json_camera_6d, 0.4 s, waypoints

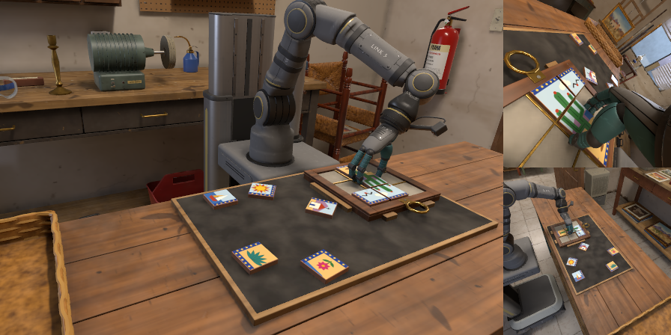R 255 20 798, -8 89 45, -88 15 -46, 48, tips 12 8 105, 18 68 105, 3 69 105. Base. Camera 372, 5 -91 -41
{"arm": {"position": [0.255, 0.020, 0.798], "rotation": [0.476, 0.427, -0.769, -0.876, 0.155, -0.456], "gripper": 0.048, "thumb": [0.012, 0.008, 0.105], "index": [0.018, 0.068, 0.105], "middle": [0.003, 0.069, 0.105]}, "base": [0.000, 0.000, 0.000]}

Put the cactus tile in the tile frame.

{"arm": {"position": [0.256, 0.020, 0.797], "rotation": [0.475, 0.441, -0.761, -0.876, 0.159, -0.455], "gripper": 0.051, "thumb": [0.012, 0.007, 0.105], "index": [0.018, 0.071, 0.105], "middle": [0.003, 0.071, 0.105]}, "base": [0.000, 0.000, 0.000]}
